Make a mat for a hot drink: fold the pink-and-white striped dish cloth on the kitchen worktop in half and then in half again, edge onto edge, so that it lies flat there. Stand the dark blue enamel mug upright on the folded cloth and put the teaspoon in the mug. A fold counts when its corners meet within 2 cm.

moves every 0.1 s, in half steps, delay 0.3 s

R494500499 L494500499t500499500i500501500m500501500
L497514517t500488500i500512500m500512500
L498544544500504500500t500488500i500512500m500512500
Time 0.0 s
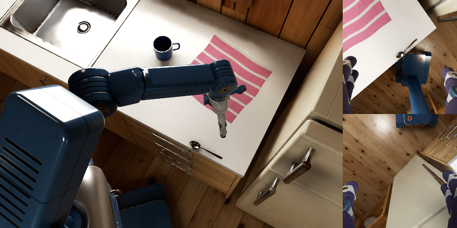C568 R547747241500600500473500596126t500425646i512574647m488574647e465671219 L517755350500600500526500404126t500575645i512426647m488426647e437672328

L500566565t500490500i500511500m500511500
L500572572500504500500t500493500i500511500m500511500
L498572573502504499500t500494500i500504500m500504500
L498570569502506499500t500494500i500504500m500504500
L498568569t500501500i500501500m500501500
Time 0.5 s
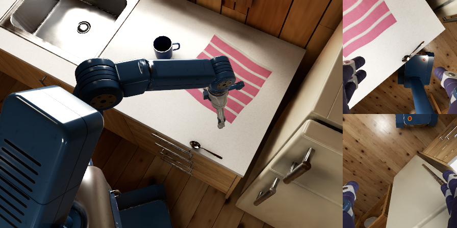C568 R547747241500600500473500596126t500425646i512574647m488574647e465671219 L518769363499600499524499403099t500560646i512443647m488443647e441677339

L497568572502504499500t500497501i500508500m500508500
L497570572502504499500t500498500i500502500m500502500
R496498501 L497570572502504499500i500501500m500501500
L497570572503504501500t500487499i500508500m500508500
L496568570503504501500t500500499i500499500m500499500
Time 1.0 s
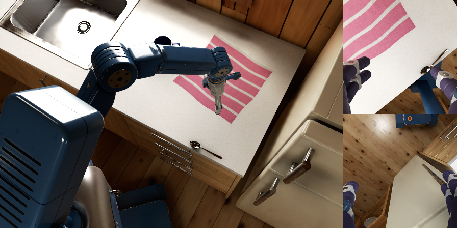C568 R547746241500600500473500596126t500425646i512574647m488574647e465671219 L519786379500600499519499402090t500556647i512448647m488448647e446688356

L494568571503504501500t500495500i500504500m500504500
L493566569502504499500t500505500i500496500m500496500
L494570571502504499500
L496570570502504499500
L496550551
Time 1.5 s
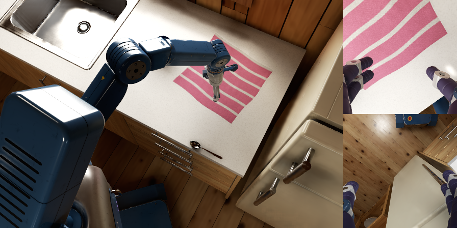C568 R547746241500600500473500596126t500425646i512574647m488574647e465671219 L519805398499600499515499401083t500550646i512451647m488451647e452703367

L492522524
L492500503
hold
hold
hold
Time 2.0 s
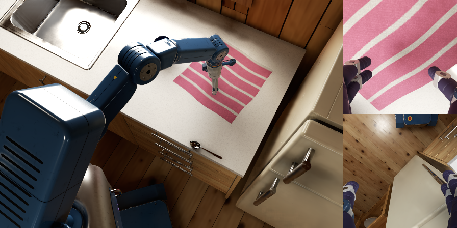C568 R547747241500600500473500596126t500425646i512574647m488574647e465671219 L520816408499600499513499401089t500554646i512448647m488448647e455715371

L491526501
L491548501
L491538501
L493512500
hold
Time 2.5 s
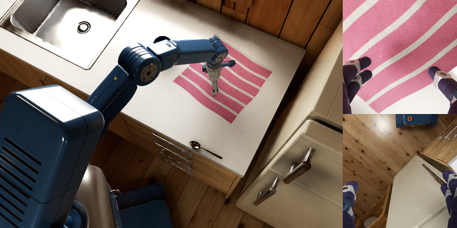C568 R547746241500600500473500596126t500425646i512574647m488574647e465671219 L520821408500600499513499401089t500554646i512448647m488448647e457718371

hold
hold
hold
L488496501
L488494501
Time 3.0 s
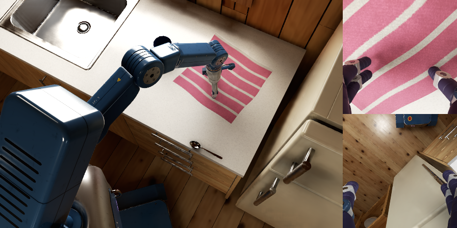C568 R547746241500600500473500596126t500425646i512574647m488574647e465671219 L520823408500600499513499401089t500554646i512448647m488448647e458719371

hold
hold
hold
hold
L491500501
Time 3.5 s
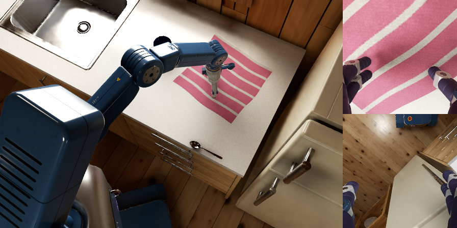C568 R547746241500600500473500596126t500425646i512574647m488574647e465671219 L520823408500600499513499401089t500554646i512448647m488448647e457718371

L490504499
L490506499
L490506499
L491506501
L491506501
L491506501
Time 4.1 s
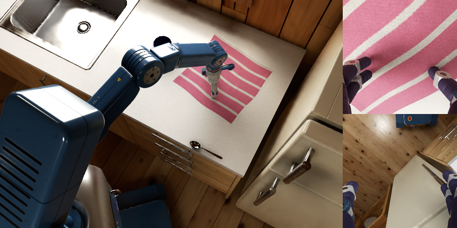C568 R547746241500600500473500596126t500425646i512574647m488574647e465671219 L520824408500600499513499401089t500554646i512448647m488448647e458720371

R494500499 L490496499i500499499m500499499
hold
hold
hold
hold
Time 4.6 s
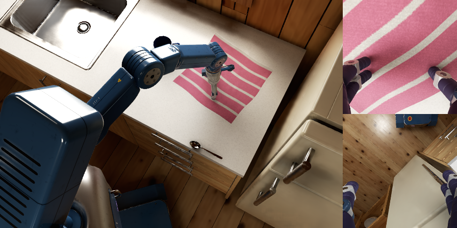C568 R547747241500600500473500596126t500425646i512574647m488574647e465671219 L520825408500600500513500401089t500554646i512447646m488447646e458720371

Li500500501
hold
L493500497
L492500488
L489500469503496501500i500501500
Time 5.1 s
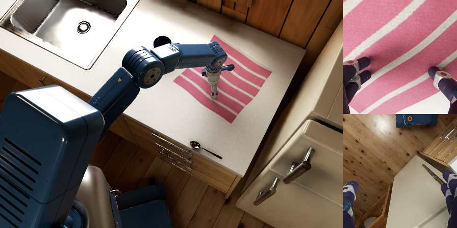C568 R547747241500600500473500596126t500425646i512574647m488574647e465671219 L520825408500600499513499401090t500554646i512447647m488447646e458720371

L483500453501492502500
L480498448500490500500
L481498446500492500500i500502500
L482498447500492500500
L482500447498492501500i500502500
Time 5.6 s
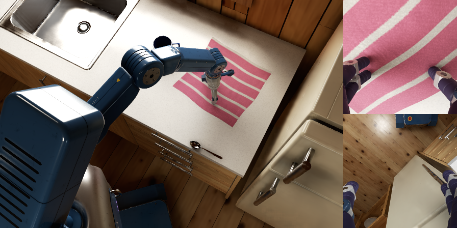C568 R547747241500600500473500596126t500425646i512574647m488574647e465671219 L519825399500600500517500402090t500554646i512446647m488447646e458715369

L482500447500492500500t500501499i500502500
L483500446500492500500
L485498448500492500500
L486490457498492501500m500501501
L489466476i500502500
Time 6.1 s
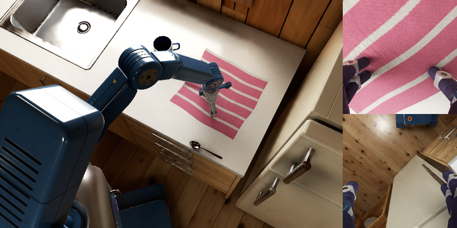C568 R547747241500600500473500596126t500425646i512574647m488574647e465671219 L516825384500600500524500403091t500554645i512446646m488446646e458707364

L499448484501498502500t500490500i500510500m500511500
L513450470504502502500t500488500i500513500m500512500
L529466447506502501500t500490500i500512500m500512500
L544478425508504502500t500494500i500512500m500512500
L553484414509504503500t500496500i500505500m500505500
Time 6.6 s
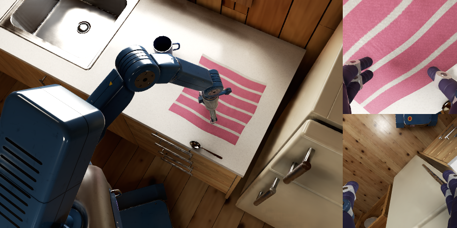C568 R547747241500600500473500596126t500425646i512574647m488574647e465671219 L516818377500600501526501403075t500547645i512455646m488455647e457700357

L556486410509504503500t500495500i500505500m500505500
L554488411508504502500t500496500m500503500
L552486412509504499500t500495500m500503500
L543488424507504500500t500499500i500501500m500501500
L522492454t500493499i500506499m500506499
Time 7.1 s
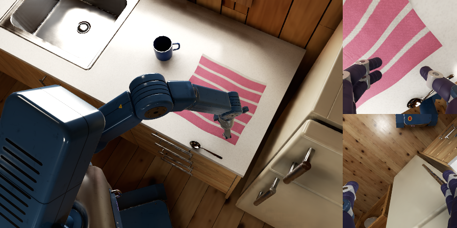C568 R547747241500600500473500596126t500425646i512574647m488574647e465671219 L530814356497599510523510403056t500539645i512466646m488465647e468700333

Lt500498500i500501500m500502500
Lt500493499i500505499m500506499
Lt500501501i500498501m500498501
Lt500501501
L496498498
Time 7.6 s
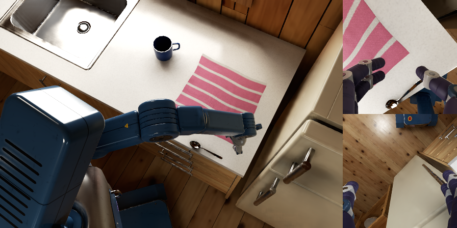C568 R547747241500600500473500596126t500425646i512574647m488574647e465671219 L536812346497599513521514403044t500532645i512470646m488470646e471702323

L501514504500498500500m500498500
L505536511500494500500
L507550517500494500500
L507550517500494500500
L504538509
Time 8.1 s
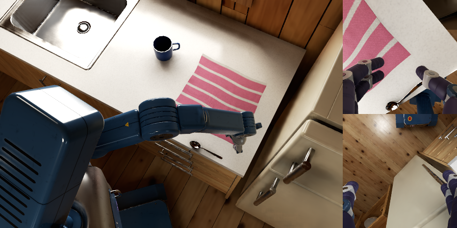C568 R547747241500600500473500596126t500425646i512574647m488574647e465671219 L537816347497599513523514404049t500534646i512468647m488467647e473705325

L499524503
L493510507
L488504518
L486504526
L487504530
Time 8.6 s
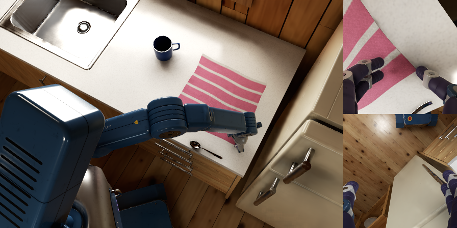C568 R547747241500600500473500596126t500425646i512574647m488574647e465671219 L539824351496599513526513404050t500534646i512468647m488467647e476712329

L487504530
L487504528t500496500i500503500m500504500
L489506517503500501500i500503499m500503499
L493506504t500491499i500507499m500506499
L495508496t500487497i500510498m500509498
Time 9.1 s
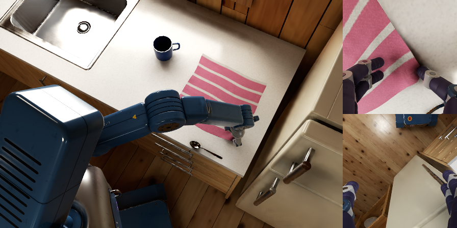C568 R547747241500600500473500596126t500425646i512574647m488574647e465671219 L537824358497599512526513404049t500535646i512469647m488468647e475712334

L497508492t500486497i500510498m500510498
L497508492t500488497i500509498m500510498
L496504491500500500500t500491499i500508499m500508499
L496502491t500494499i500507499m500507499
L497500492497500499500t500495500i500506500m500506500
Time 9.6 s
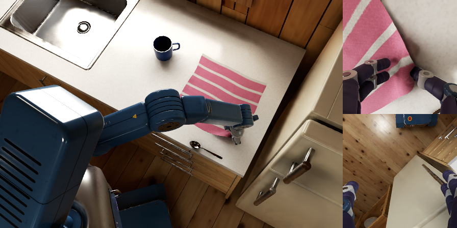C568 R547747241500600500473500596126t500425646i512574647m488574647e465671219 L537825357496599513526513404023t500520642i512480645m488479645e475713334

L497500495t500494499i500507499m500507499
L497500495496500498500t500494499i500506499m500506499
L495500496496500498500t500494499i500506499m500506499
Lt500495499i500505499m500505499
Lt500496499i500505499m500505499
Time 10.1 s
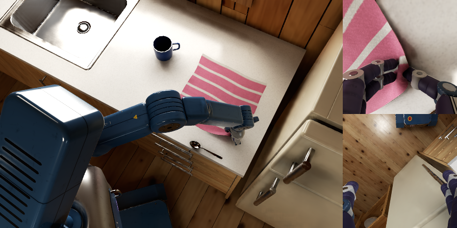C568 R547747241500600500473500596126t500425646i512574647m488574647e465671219 L538826355497599511526511404003t500510641i512490644m488489643e475713333

L496488501t500496499i500505499
L495476503t500496499m500504499
L494468506t500495499i500505499m500504499
L494468506m500505499
L493476504t500494498i500506498
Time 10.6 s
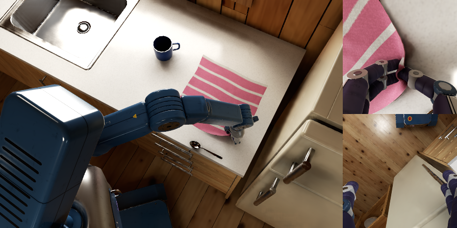C568 R547747241500600500473500596126t500425646i512574647m488574647e465671219 L537824356497600509526510404000t500507641i512494644m488493643e474711334

Li500507498m500506499
Lt500493498m500506498
Li500507497
Lt500492497i500508497m500507497
hold
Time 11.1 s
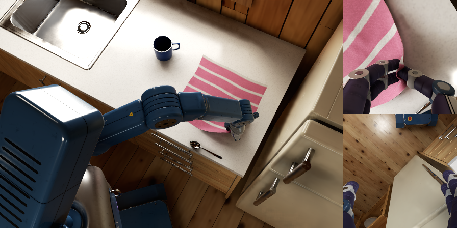C568 R547747241500600500473500596126t500425646i512574647m488574647e465671219 L537820357497600509526510404000t500506642i512494645m488494645e473709334

L494496499
L493482514489500498500t500492496
L486466533476500492500i500509496
L480456549467500491500
L476458557467500491500
L472468567471504493500
L466480571475508495500
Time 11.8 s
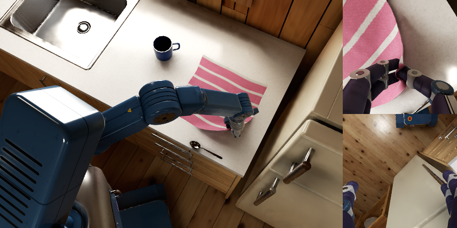C568 R547747241499600500473500596126t500425646i512574647m488574647e465671219 L536815362501600495526495404000t500506643i512494645m488494645e468705344

L462486576478510496500
L460488577481510496500
L468492557486508497500
hold
L492496503
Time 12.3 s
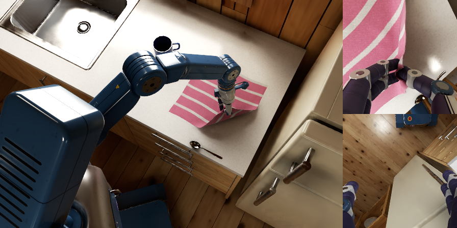C568 R547747241500600500473500596126t500425646i512574647m488574647e465671219 L529809378506596473520473406000t500506643i512494645m488494645e458709365

hold
hold
hold
hold
hold
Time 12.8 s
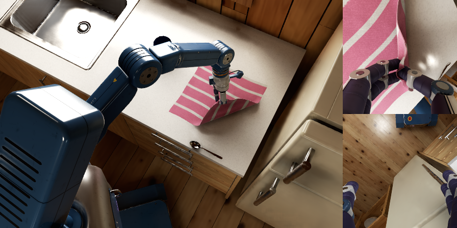C568 R547747241500600500473500596126t500425646i512574647m488574647e465671219 L527809383505595469517469407000t500506643i512494645m488494645e457711367

hold
hold
hold
L487502521501480497500
L481506539499462496500
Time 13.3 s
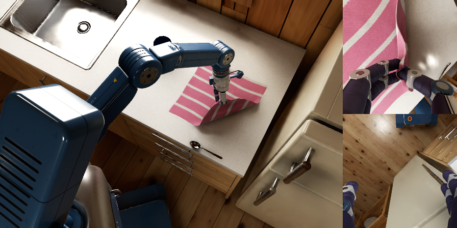C568 R547747241500600500473500596126t500425646i512574647m488574647e465671219 L527809383505595469517469407000t500506643i512494645m488494645e457711367

L476506550499456496500
L474504551501456494500
L474506551501454494500
L473506549499454496500
L465506552499456498500
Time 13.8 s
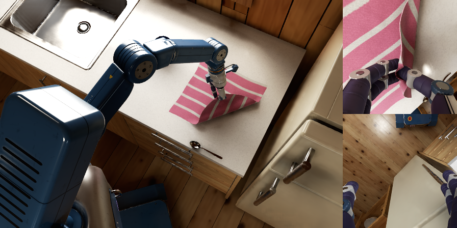C568 R547747241500600500473500596126t500425646i512574647m488574647e465671219 L525810390515595471538467413000t500506643i512494645m488494645e450710373

L457506558497456499500
L447506562496454501500
L444506561494454502500
L443506559495456503500
L447506554497458502500
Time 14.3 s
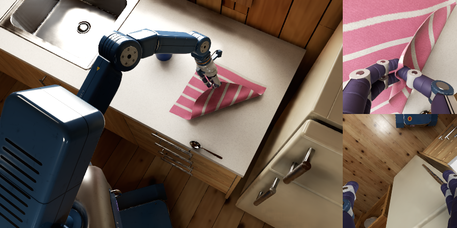C568 R547747241499600500473500596126t500425646i512574647m488574647e465671219 L518813404529593478568464436000t500506643i512494645m488494645e438712383

L463502534498472501500
L477498513
hold
hold
hold
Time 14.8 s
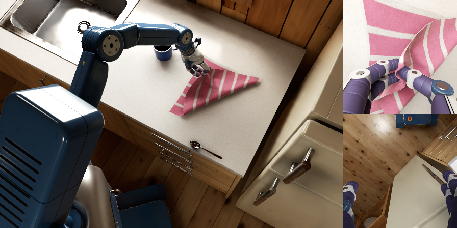C568 R547747241500600500473500596126t500425646i512574647m488574647e465671219 L509815417535592484584462462000t500506643i512494645m488494645e428715389

hold
L466498492506494523500
L447504485509488542500
L439504481512486550500
L438508479509486547500
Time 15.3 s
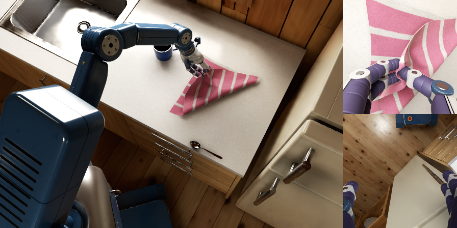C568 R547747241500600500473500596126t500425646i512574647m488574647e465671219 L509815417533593484585463462000t500506643i512494645m488494645e428714388

L431510476495484532500
L426512475479484516500
L426512472476486507500
L435512464480490506500
L460508447490498507500
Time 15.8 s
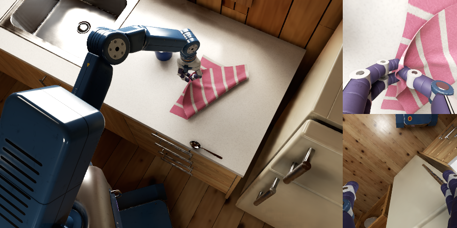C568 R547747241499600500473500596126t500425646i512574647m488574647e465671219 L495818411501599488596496472000t500506643i512494645m488494645e430712387

L485502438499506506500
L495498453
hold
hold
hold
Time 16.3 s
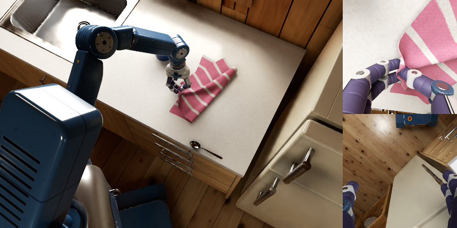C568 R547747241500600500473500596126t500425646i512574647m488574647e465671219 L487822399497597477597497474000t500506643i512494645m488494645e425712388

hold
hold
hold
L489494498
hold
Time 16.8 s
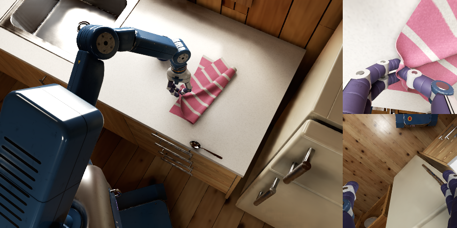C568 R547747241500600500473500596126t500425646i512574647m488574647e465671219 L487822398497597477597497474000t500506643i512494645m488494645e425712388

hold
hold
hold
L479490490492496510500
L472486480484492516500
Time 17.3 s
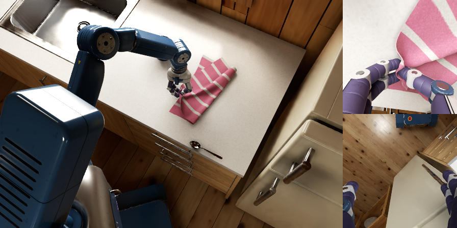C568 R547747241500600500473500596126t500425646i512574647m488574647e465671219 L487822398497597477597497474000t500506643i512494645m488494645e426712388

L478488474481488511500
L486492471483486499500
L492496469484486491500
L496500469486486486500
L501502468487486484500
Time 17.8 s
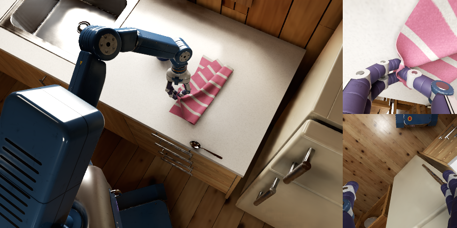C568 R547747241500600500473500596126t500425646i512574647m488574647e465671219 L485820393493594467598500480000t500506642i512494645m488494645e426712388

L499500469490486485500
L494498480493490490500
hold
L486494500
hold
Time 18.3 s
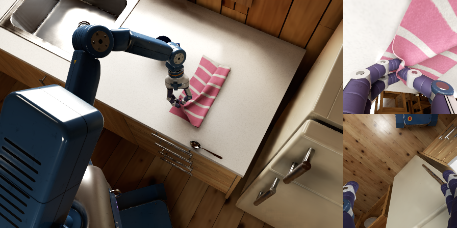C568 R547747241500600500473500596126t500425646i512574647m488574647e465671219 L488821385509590457599486492000t500506643i512494645m488494645e419715392

hold
hold
L484494501
hold
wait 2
Lt500494497i500506497m500505498
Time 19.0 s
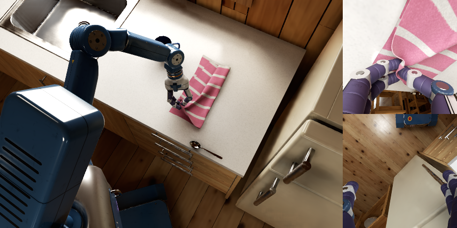C568 R547747241500600500473500596126t500425646i512574647m488574647e465671219 L488821385511589456599485493000t500506642i512494645m488494645e418716392

Lt500503500i500497499m500497500
Lt500514502i500486501m500487501
Lt500518503i500483502m500484502
Lm500486502
Lm500493501
hold
Li500499500
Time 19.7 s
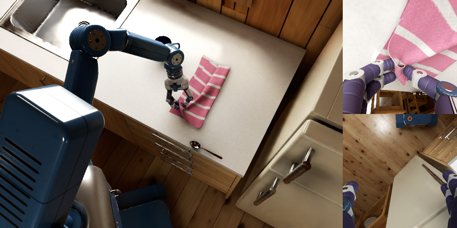C568 R547747241500600500473500596126t500425646i512574647m488574647e465671219 L488821385511589456599485493021t500520645i512481646m488482646e418716392

L478492500502506506500
L466488499503514515500
L457484497504520521500
L456484496505522526500
L459482496507524524500
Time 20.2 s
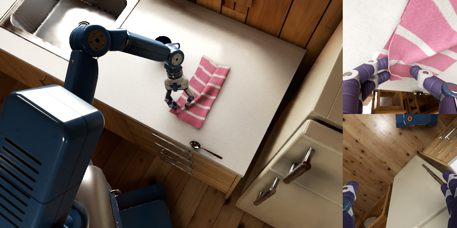C568 R547747241500600500473500596126t500425646i512574647m488574647e465671219 L487821385507590456599487489030t500524645i512477647m488477647e420714391

L463478498507526522500
L468472499508528519500
L477466501510528515500
L482464502511528512500
L484462501512528511500
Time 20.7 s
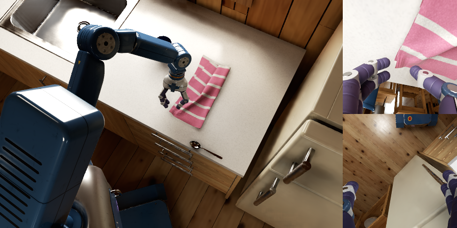C568 R547747241500600500473500596126t500425646i512574647m488574647e465671219 L479817384480591463594507468030t500524645i512477647m488477647e428709386

L486470500508522509500
L488482501504512507500
hold
hold
L491498504500498500500
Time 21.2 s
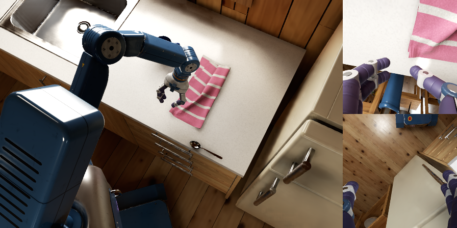C568 R547747241500600500473500596126t500425646i512574647m488574647e465671219 L476810384465591477583519448030t500524645i512477647m488477647e433702380

L508498516504498495500t500510500i500490500m500490500
L539498541511498488500
L561500560516500484500
L571500568519500482500
L573502567518500481500
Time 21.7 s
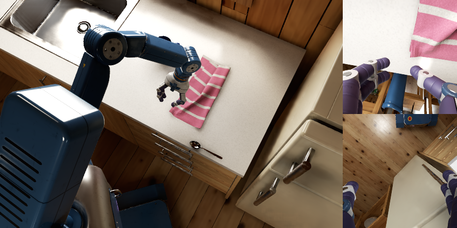C568 R547747241500600500473500596126t500425646i512574647m488574647e465671219 L479810387466592479583518448040t500529646i512472647m488473647e435703379

L571500568520500480500
L568500566520500480500
L570500566520500480500
L572502565520500480500
L569502564520500480500
